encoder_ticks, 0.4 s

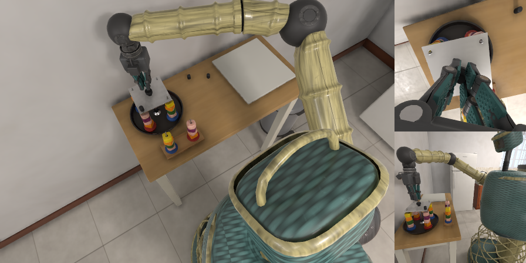R joints 120 1 82 84 -59 -87 -87, 635 271 205, -1 -1 -100, -22 -98 1, 11. Torso joints 467. Base. Camera 50 148 905, 44 -3 -90, -19 -98 -6
3412,2060,2978,3008,1378,1059,1055,11,467,0,0,2048

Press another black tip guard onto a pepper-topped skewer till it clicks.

3394,1982,2971,2904,1369,1058,1031,0,466,0,0,2048
